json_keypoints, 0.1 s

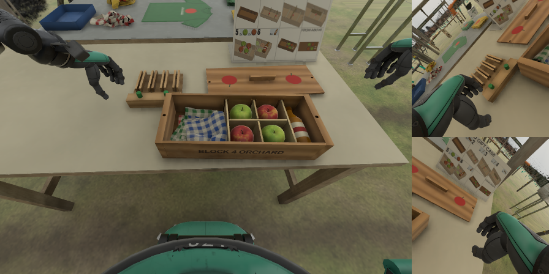R 518 -483 168, 0 0 -100, 100 -7 0, 31, tips 15 24 124, 21 70 126, 4 70 125, -12 71 122, -28 72 109. L 532 286 130, 0 0 -100, -95 31 1, 56, tips 15 -11 124, 21 -82 125, 4 -82 125, -13 -83 122, -28 -85 109. Base. Head 0 49. Camera 136 -3 451, 55 0 -83, 0 -100 0
{"right": {"points": [517.9, -482.3, 288.4, 492.8, -480.7, 168.3, 543.5, -484.4, 168.5], "thumb": [14.5, 24.0, 124.2], "index": [21.1, 69.8, 125.5], "middle": [4.0, 69.9, 125.3], "ring": [-12.4, 70.6, 121.7], "little": [-27.6, 72.4, 109.3]}, "left": {"points": [532.5, 285.6, 249.6, 495.8, 297.6, 129.8, 568.2, 274.3, 129.4], "thumb": [14.6, -11.3, 124.4], "index": [21.3, -82.3, 125.1], "middle": [4.3, -82.3, 125.3], "ring": [-12.7, -82.8, 122.0], "little": [-27.8, -85.3, 109.2]}, "base": [0.0, 0.0, 0.000], "head": [-0.001, 0.849]}

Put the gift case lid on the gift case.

{"right": {"points": [517.4, -480.0, 289.8, 492.3, -478.7, 169.7, 543.1, -482.4, 169.8], "thumb": [14.7, 23.7, 124.2], "index": [21.0, 69.4, 125.5], "middle": [4.0, 69.9, 125.2], "little": [-27.5, 72.8, 109.3]}, "left": {"points": [532.1, 287.8, 249.2, 495.2, 299.5, 129.4, 567.9, 276.1, 129.1], "thumb": [14.7, -11.1, 124.4], "index": [21.3, -81.8, 125.1], "middle": [4.3, -82.5, 125.3], "ring": [-12.6, -82.2, 122.0], "little": [-27.7, -85.3, 109.2]}, "base": [2.4, -35.1, 0.000]}
